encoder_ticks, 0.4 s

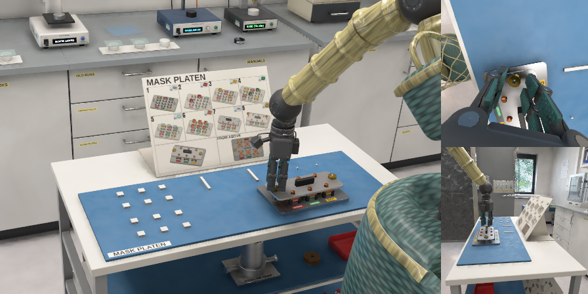R joints 149 -4 13 111 -5 -38 138, 682 -83 81, 0 1 -100, 86 -51 0, 36. Torso joints 572. Camera -551 823 963, 77 -45 -46, -48 -88 6
3743,2007,2196,3307,1990,1613,3613,36,572

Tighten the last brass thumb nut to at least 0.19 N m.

3816,2023,2205,3323,1991,1557,3614,112,571
